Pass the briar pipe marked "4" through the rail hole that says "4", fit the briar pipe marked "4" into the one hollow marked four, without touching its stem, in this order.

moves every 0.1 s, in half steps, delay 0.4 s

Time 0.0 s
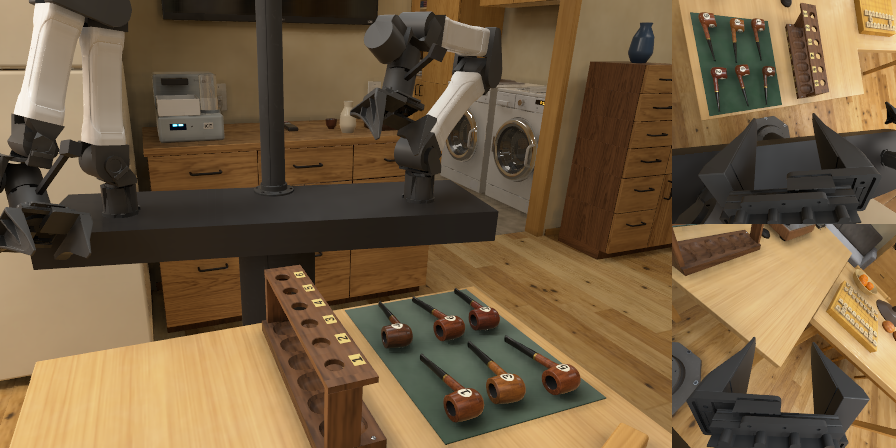C520 R400576416545558432442460429075 L526543457479581445413459473075

hold
L502508494502494501500
L505520486504484501497
L505534475509474501500
L504544466512468504500
L501550460513464506500
L500552458513460509496
L497550459512460511500
L491548457513462514500
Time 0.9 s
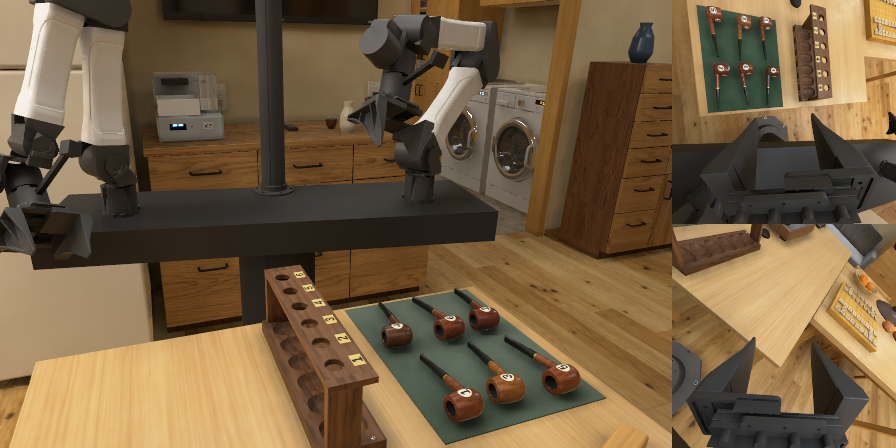C520 R400576416545558432442460429075 L526546454484583446416460463072

L489544456513462514500
L492542455513462514497
L493540454513462514500
L494540452511462512500
L493544454511460512500
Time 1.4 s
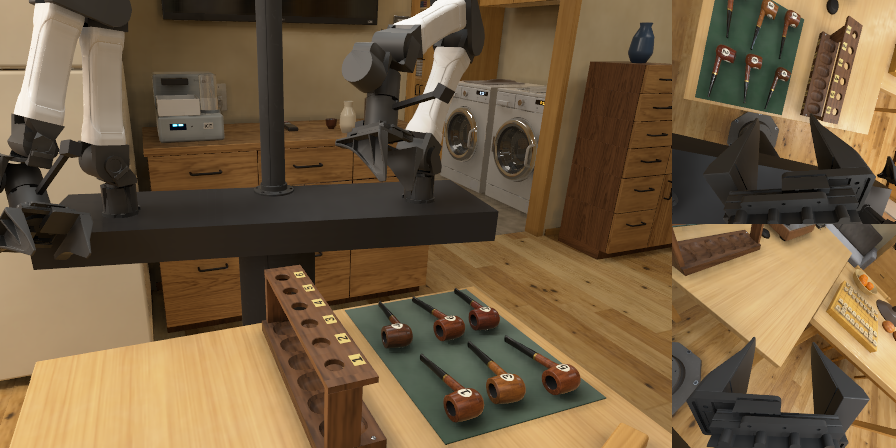C520 R400576416545558432442460429075 L525557445493587452435459436068

L493546454512460511496
L494546457514460512500
L492546455512460511500
L494546457512460511500
L497548459515462510496
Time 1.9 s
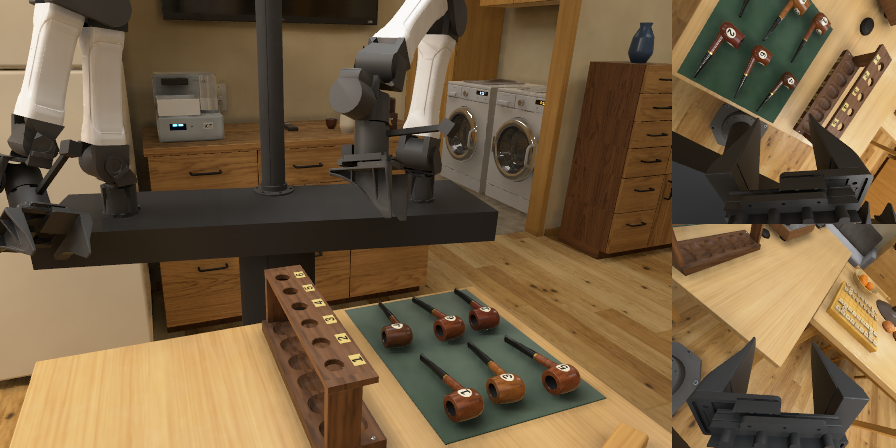C520 R400576416545558432442460429075 L524568436499592461461464416061

L499548460516462509500
L497548462516460509500
L496550463516460509500
L497550466518460510497
L495552465513464509500
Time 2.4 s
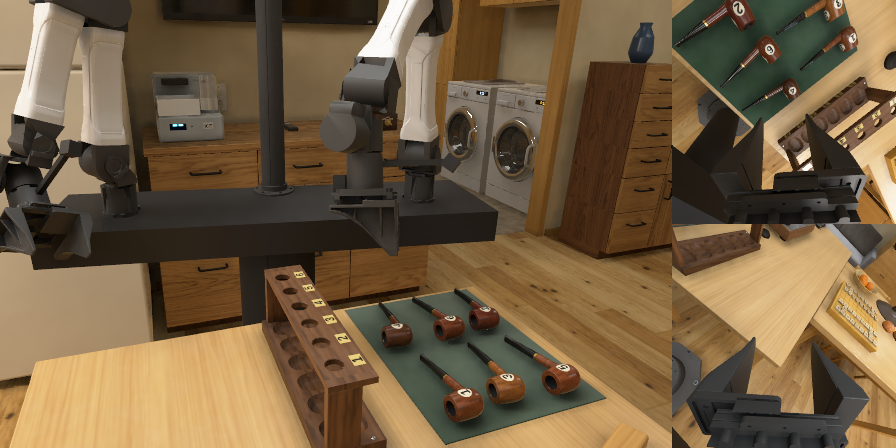C520 R400576416545558432442460429075 L523579427503596472491472404057

L493556464509470508500
L497560476508478506500
L502560490508488503500
L504546501507494500500
hold
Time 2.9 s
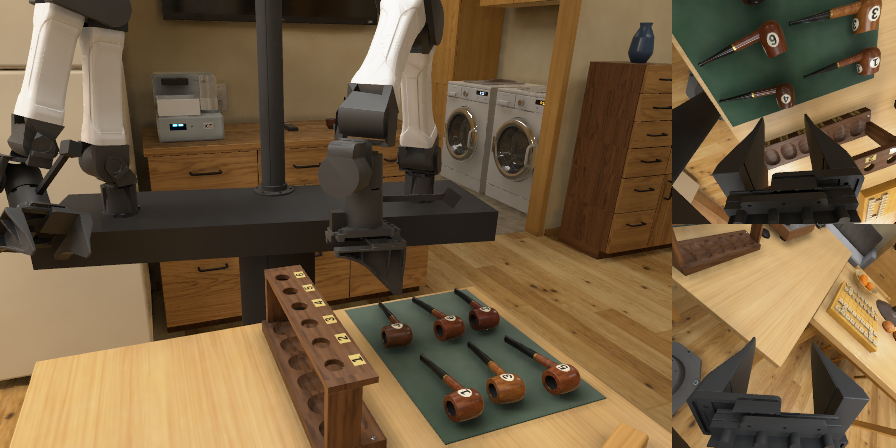C520 R400576416545558432442460429075 L522590418503598483521483404054

L501512498
hold
hold
L499508497
L504516498500498500500
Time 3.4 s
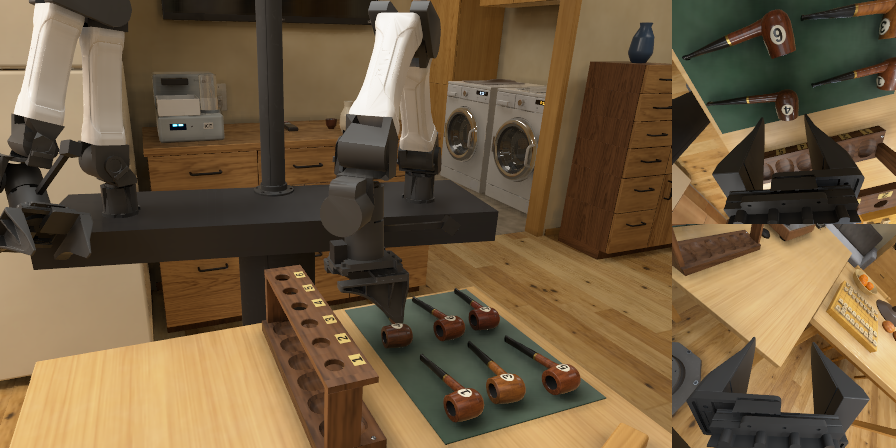C520 R400576416545558432442460429075 L522600417503599488527488405054

L507524500501500498500
L508534498
L509540497499502497500
L509542497
L509540497499500497500
L508534496
L507530497
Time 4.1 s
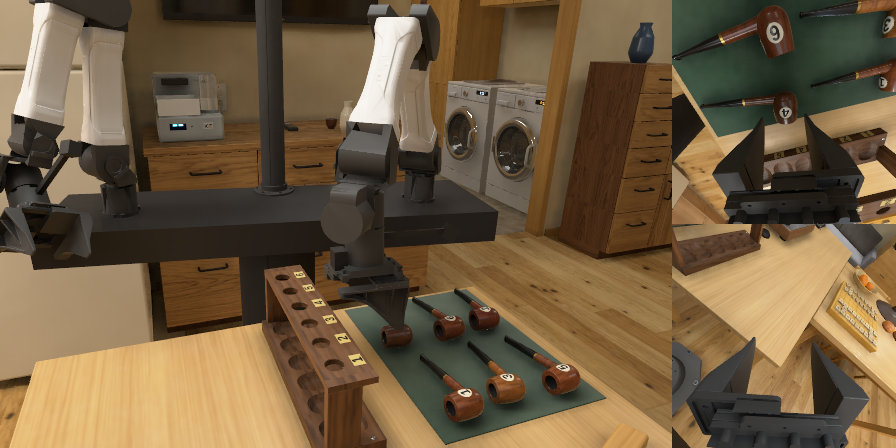C520 R400576416545558432442460429075 L523603415503599487527487405054

hold
hold
hold
L501506498498500499500
L497506501
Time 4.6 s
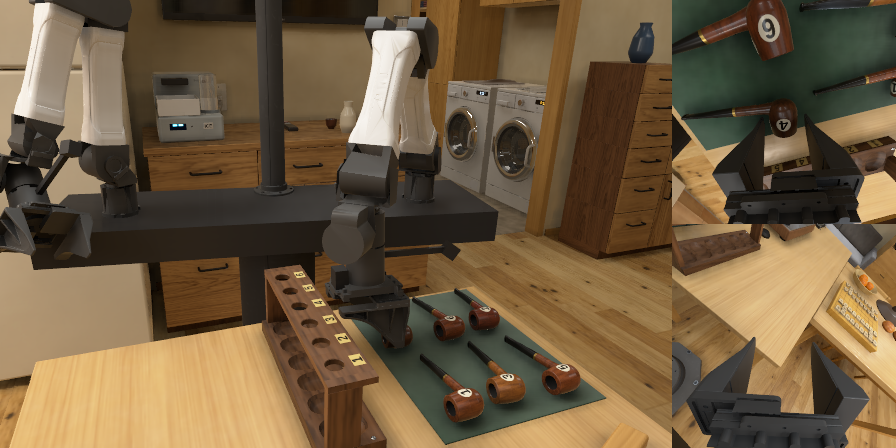C520 R400576416545558432442460429075 L523609414504599487527486405054

L499506502
L499506504
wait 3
L501506503498498499460
L501506503498498499460
L499506504499500497461
hold
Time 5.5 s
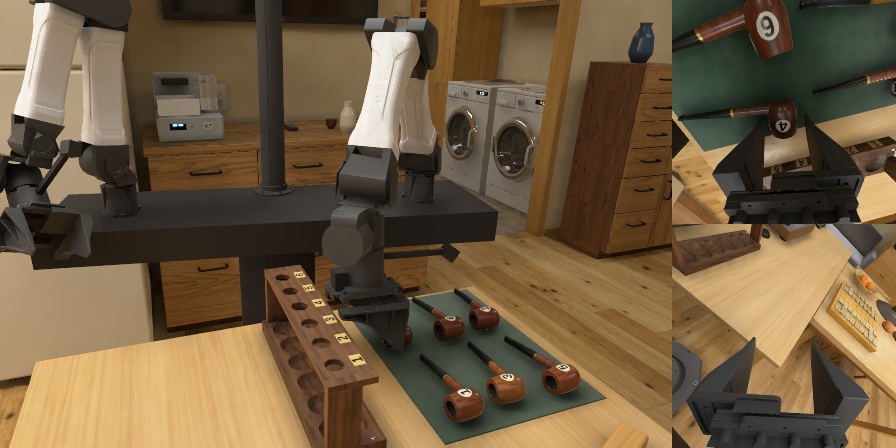C520 R400576416545558432442460429075 L522609414503599486527485405054

L498490499498500499500
L500462490496498502500
L497434486494500505500
L491414484492502511500
L485414480491502520500
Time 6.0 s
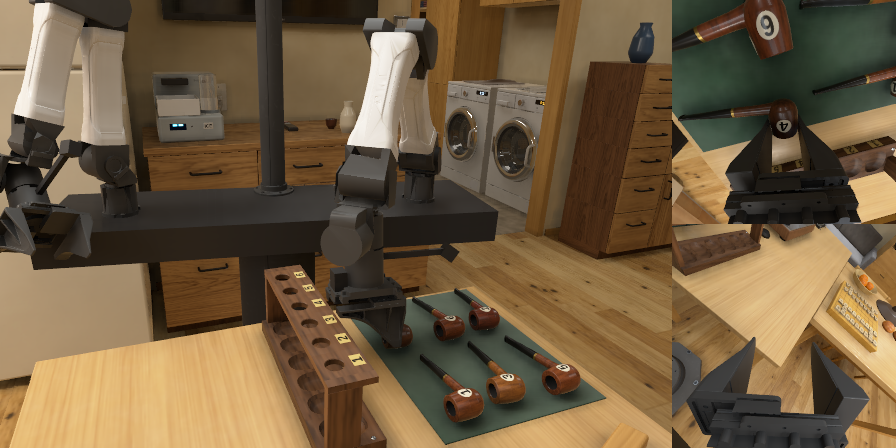C520 R400576416545558432442460429075 L522609414504599485527485405034

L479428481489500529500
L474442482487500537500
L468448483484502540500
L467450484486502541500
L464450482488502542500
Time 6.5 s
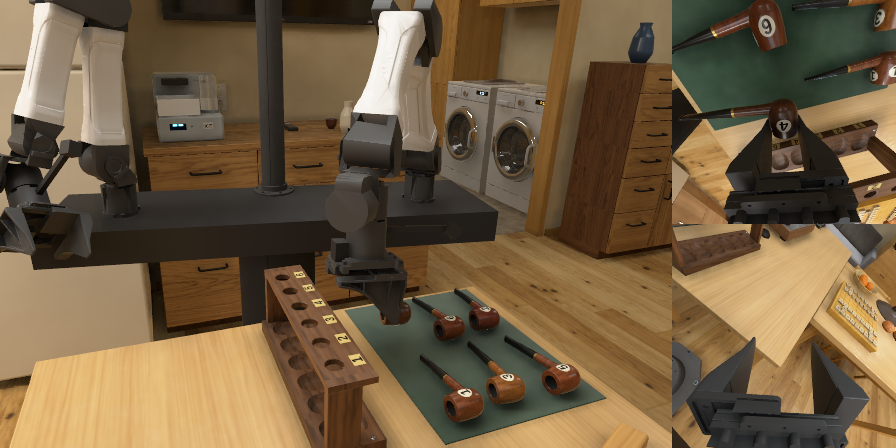C520 R400576416545558432442460429075 L521597413496599484528486405034

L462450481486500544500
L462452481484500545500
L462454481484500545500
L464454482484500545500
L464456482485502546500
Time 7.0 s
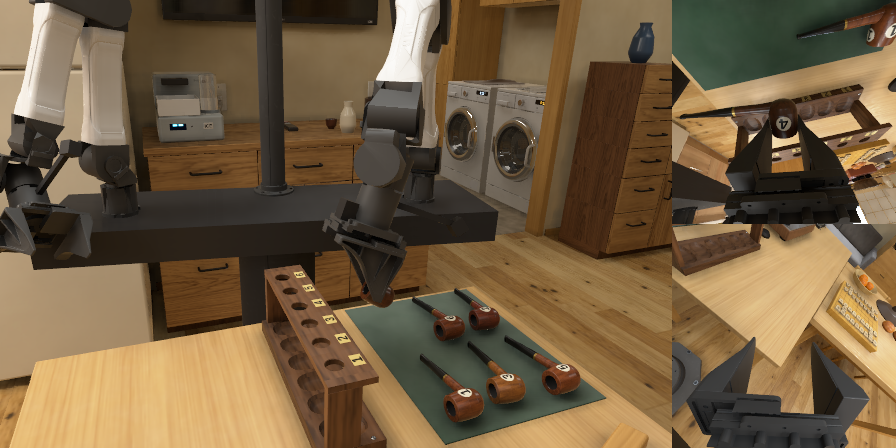C520 R400576416545558432442460429075 L513587410464590476532487406034

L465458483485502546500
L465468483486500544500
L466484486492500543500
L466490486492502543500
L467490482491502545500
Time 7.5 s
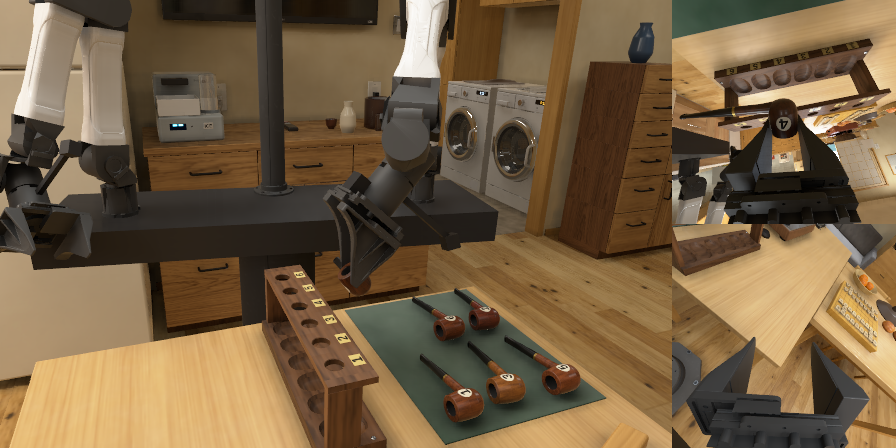C520 R400576416545558432442460429075 L504579406436570469535490407034

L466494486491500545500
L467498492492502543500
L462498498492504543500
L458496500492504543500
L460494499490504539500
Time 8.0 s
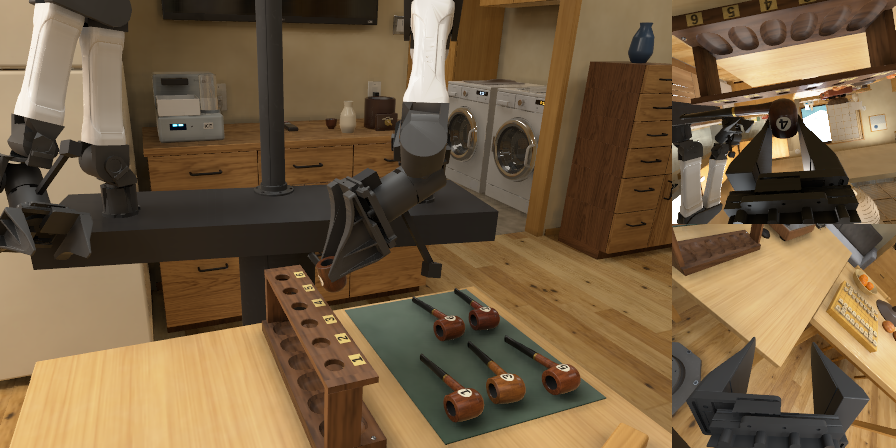C520 R400576416545558432442460429075 L496575402416541464537494407034

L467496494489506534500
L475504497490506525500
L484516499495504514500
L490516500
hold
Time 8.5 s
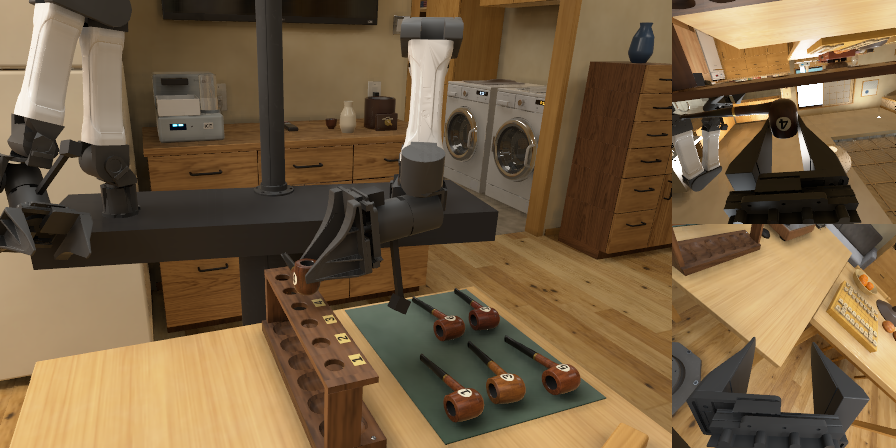C520 R400576416545558432442460429075 L488573399408508462538499407034

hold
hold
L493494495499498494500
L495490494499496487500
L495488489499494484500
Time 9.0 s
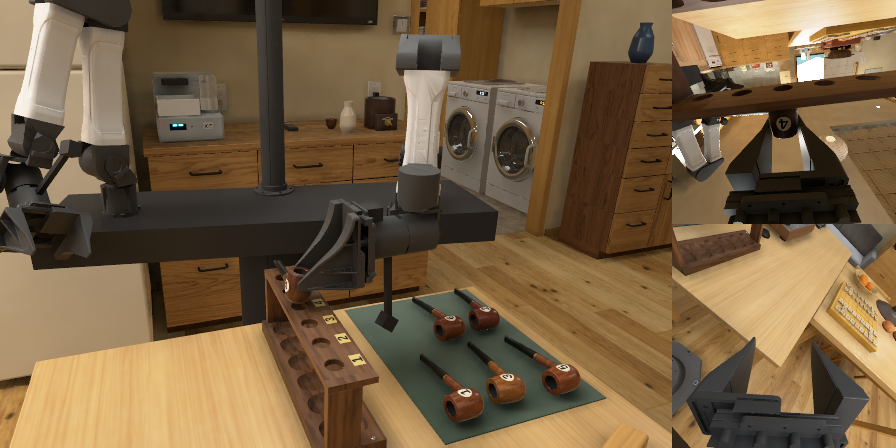C520 R400576416545558432442460429075 L486575399407500463537500407034

L499486487497496486500
L500500490498498492500
L499510494
L498508496498500499500
hold
hold
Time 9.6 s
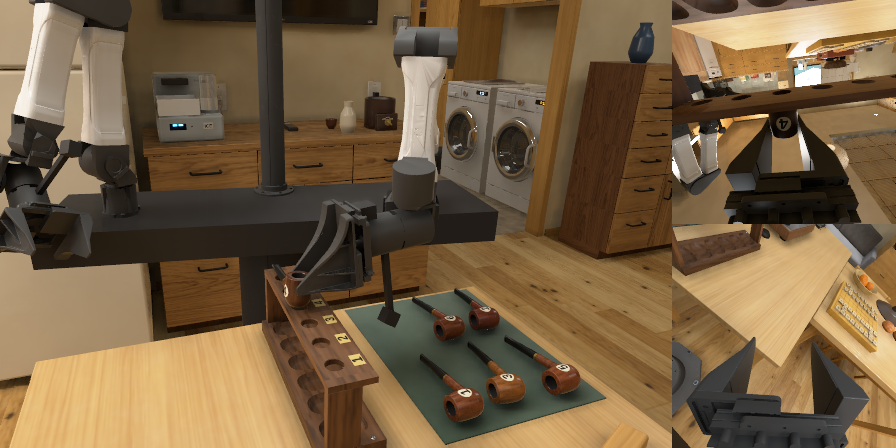C520 R400576416545558432442460429075 L486577398409509460540499408034

hold
L498510499498500499522
hold
hold
L498508499501498498500
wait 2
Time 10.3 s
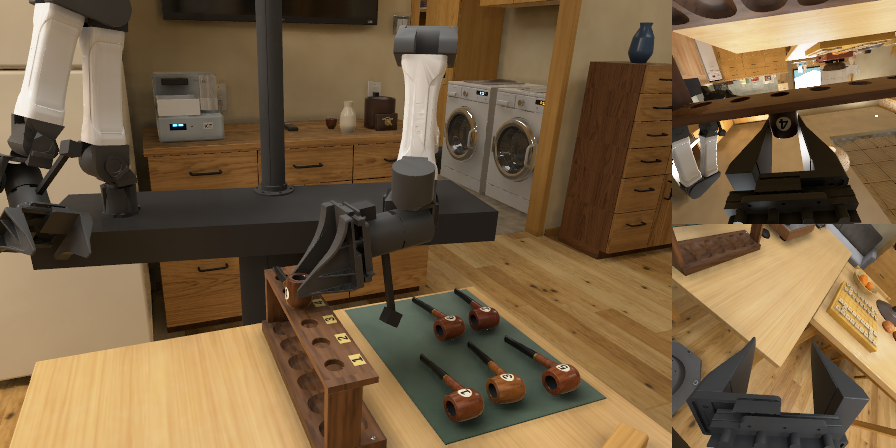C520 R400576416545558432442460429075 L486577398409510460540498408034

hold
hold
L504496505
L515474510498502499500
L521456515500498500500
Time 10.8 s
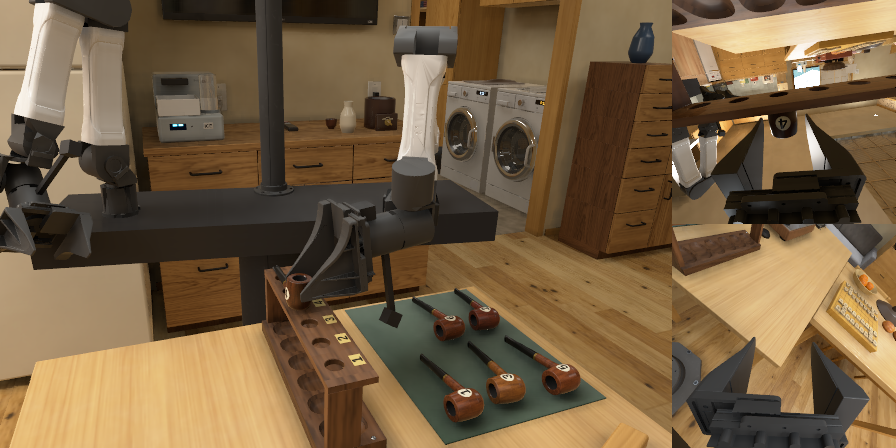C520 R400576416545558432442460429075 L486577397409509460540498408056

L525448510504488501500
L518456505507480500500
L504470505513474499500
L495482507516470499500
L490488510518468498500
L492490511518466498500
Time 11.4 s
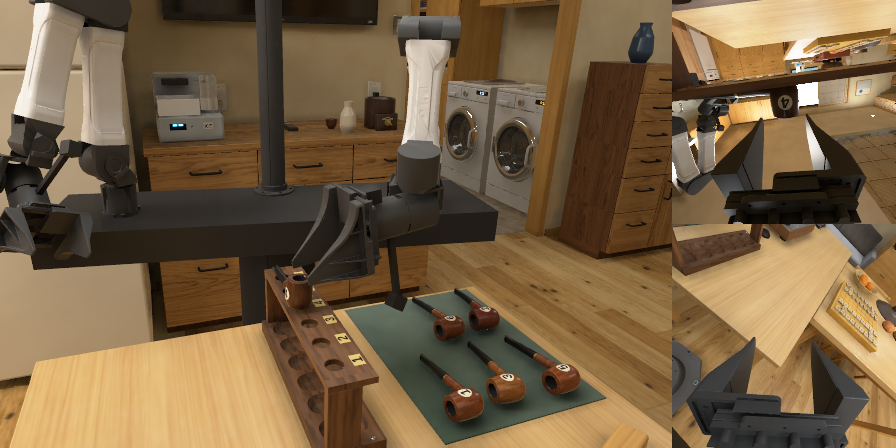C520 R400576416545558432442460429075 L489571399410510457543499410056

L496490509517466497500
L495490507517466497500
L495488504516466499500
L493486503516466499500
L493482500514466500500
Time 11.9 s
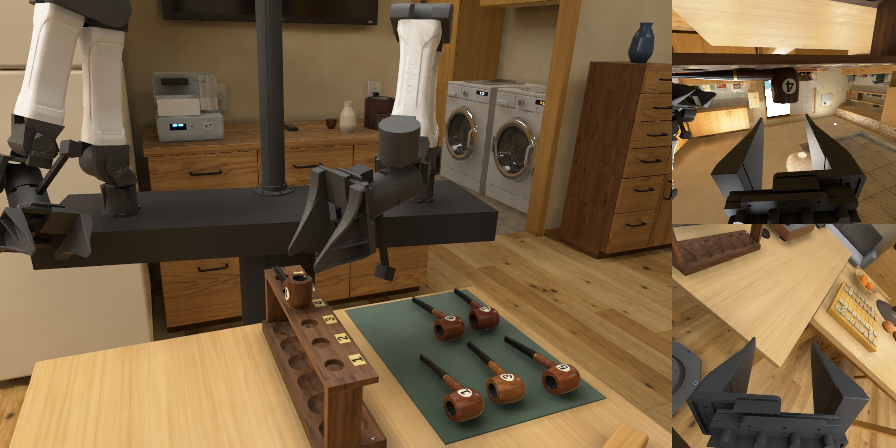C520 R400576416545558432442460429075 L488568400424518437565508424056

L494480498514466500500
L493478495513464502500
L493478495512464501500
L491480499512466501500
L490490500516466499500
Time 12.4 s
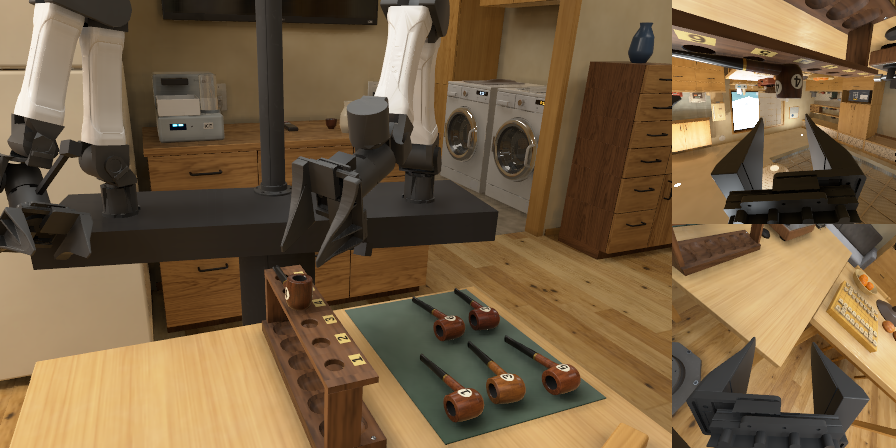C520 R400576416545558432442460429075 L487567400445529422583515446056

L491508503519466496500
L492512504518466495500
L491514503518466495500
L492514504518464495500
L494514505518464495500
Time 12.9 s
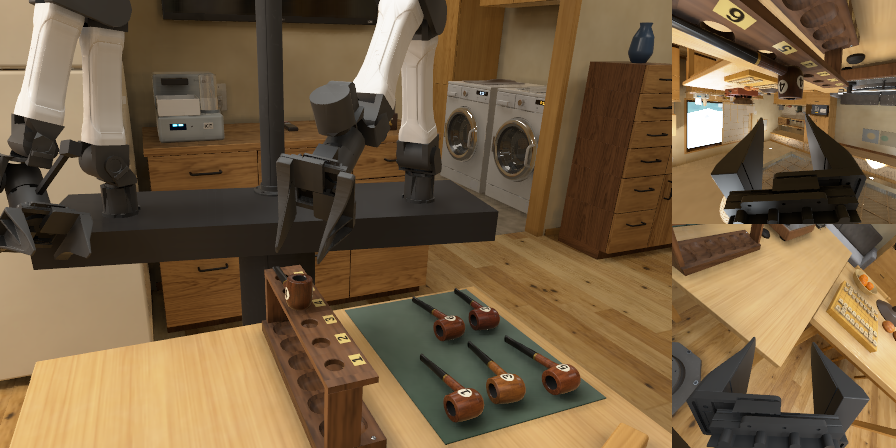C520 R400576416545558432442460429075 L487566400467540415594518471056

L494514508518464495500
L494512505517466497500
L494510505515466496500
L495508507515466496500
L497512505513468495500
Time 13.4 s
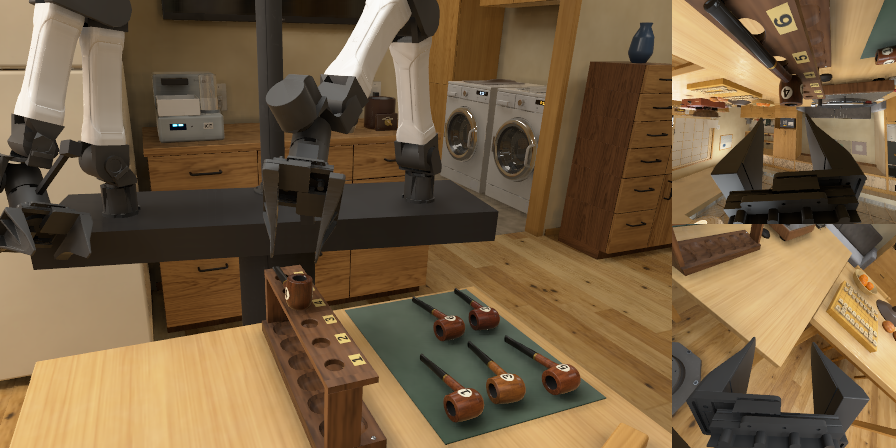C520 R400576416545558432442460429075 L485569402495554416599516504056

L500518500512472496500
L505528493509480497500
L507534490507490497500
L507530490506496499500
L507518490
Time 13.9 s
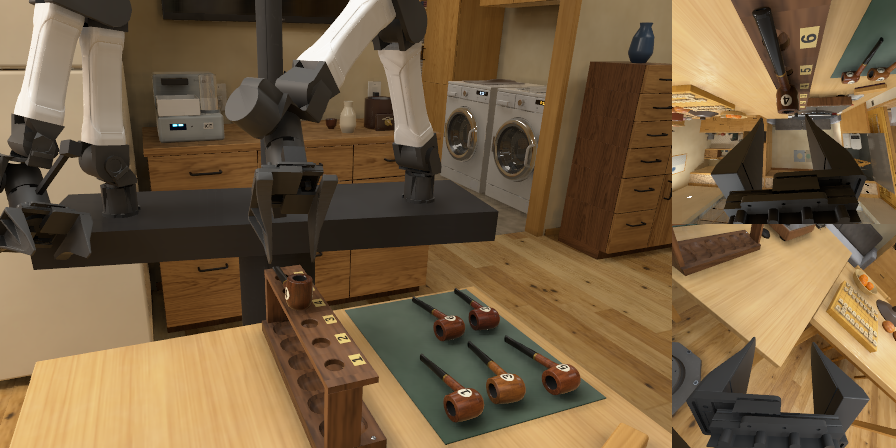C520 R400576416545558432442460429075 L485571403518564425594511531056

hold
hold
hold
L498506489499500502500
L497510486
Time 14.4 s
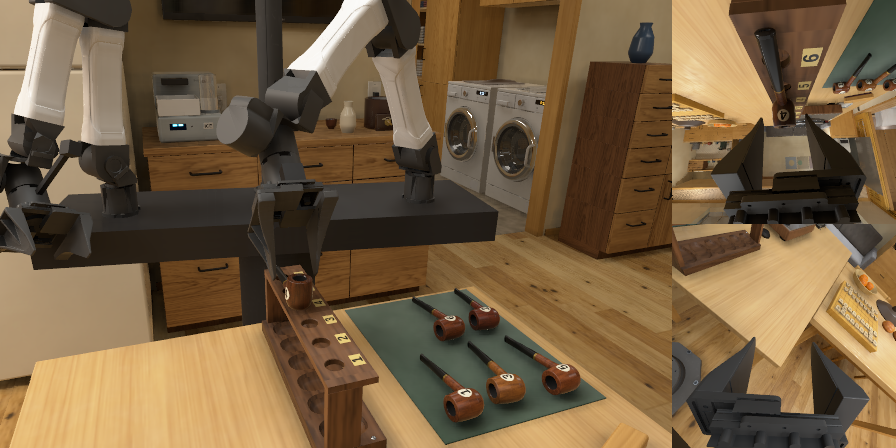C520 R400576416545558432442460429075 L486576402523567429592508538056

L501514481
L503516478501498503500
L503516475
L501516474499498502500
L499514477
L498512482
hold
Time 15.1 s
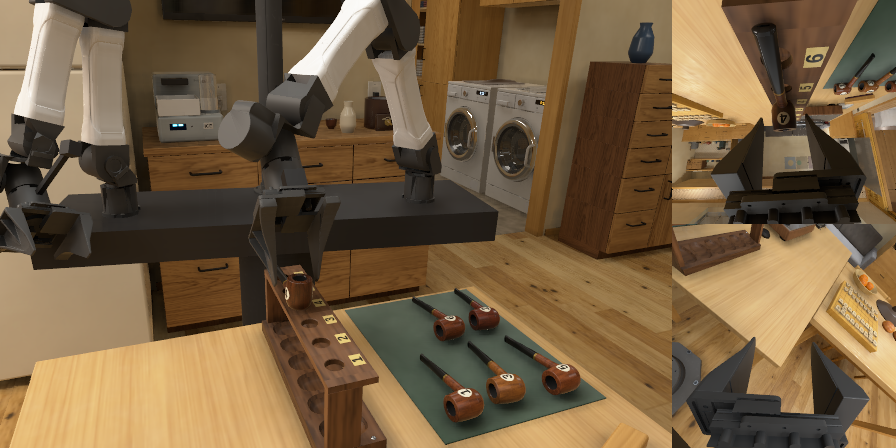C520 R400576416545558432442460429075 L487578400523567429592509538056

hold
hold
L497504491499500502460
L497504491499500502460
L498504492499500502460
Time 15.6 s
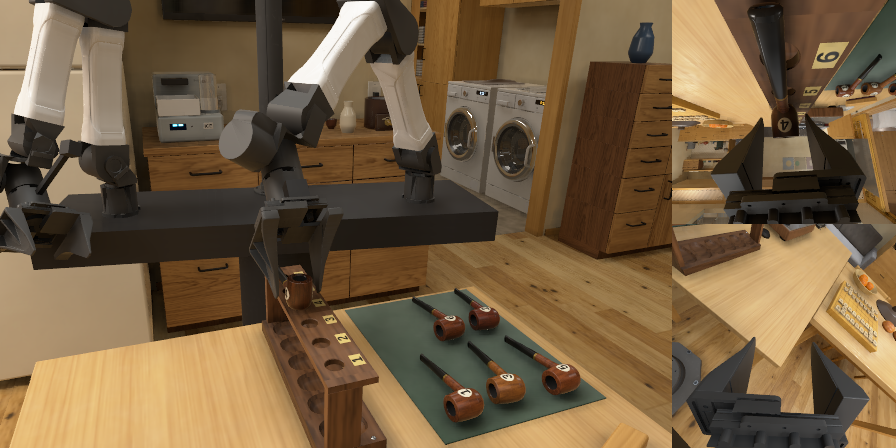C520 R400576416545558432442460429075 L488580397524567429591509539056

hold
L499490494
L499466497498498506500
L509450501499492509500
L522444503499484512500
L533450501503476514500
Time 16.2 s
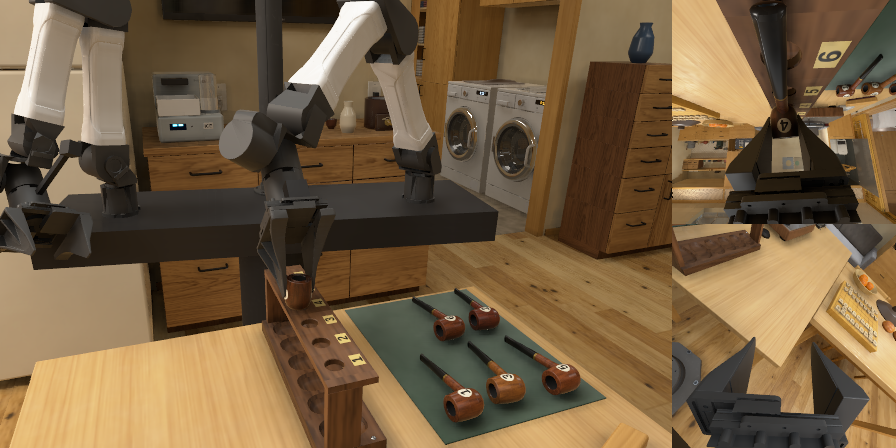C520 R400576416545558432442460429075 L488580397524566429591509540034

L542464500505468518500
L547476503506464519500
L550486508509462518500
L551496511513462516500
L550508513516462516500
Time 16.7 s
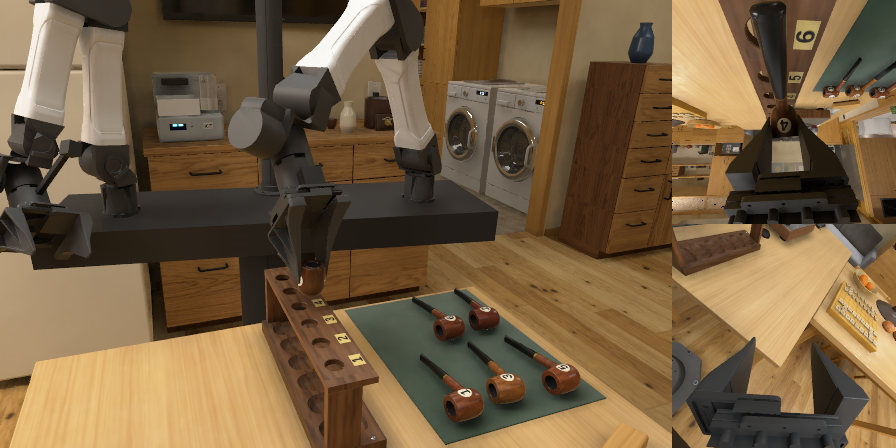C520 R400576416545558432442460429075 L493575399529571435586511550034

L548516511517460514500
L545520512517460514500
L544524511515462513500
L542524512515462513500
L540524509515460513500
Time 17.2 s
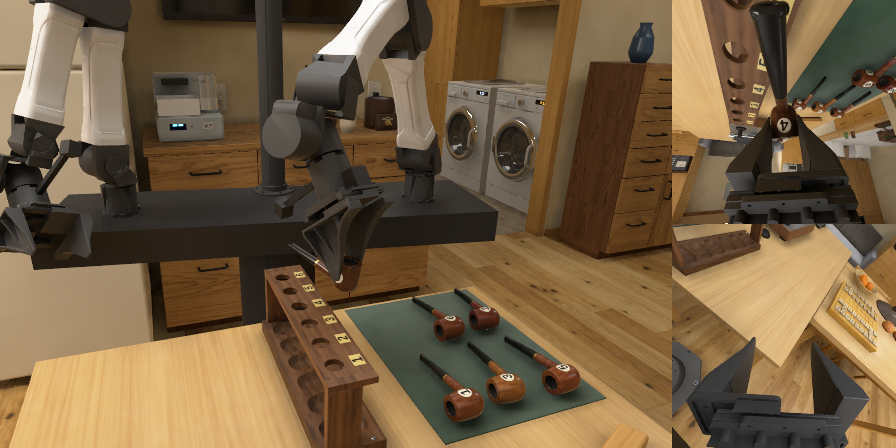C520 R400576416545558432442460429075 L505576402536581454566512574034

L537524506514460515500
L535526505514460515500
L533526506514462515500
L529530503516460516500
L525534503516460516500
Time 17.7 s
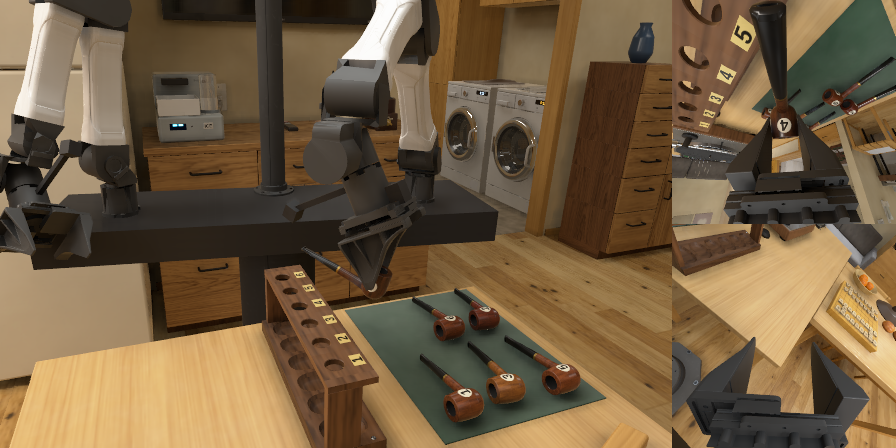C520 R400576416545558432442460429075 L515581405539589476539508592034

L524536504515460513500
L524536504515460513500
L522538503515462513500
L522540500514462515500
L517546504514468512500
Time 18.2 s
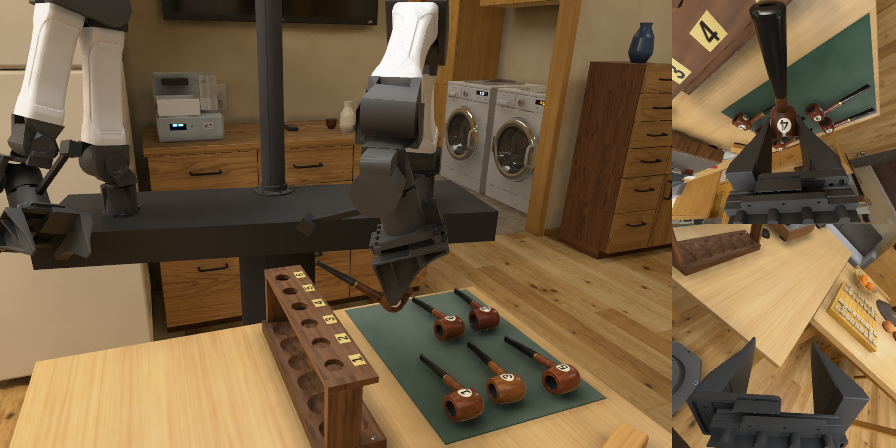C520 R400576416545558432442460429075 L522588406532595498509499600034

L510556510511476508500
L505558511508484506500
L504552508
L504540508
hold
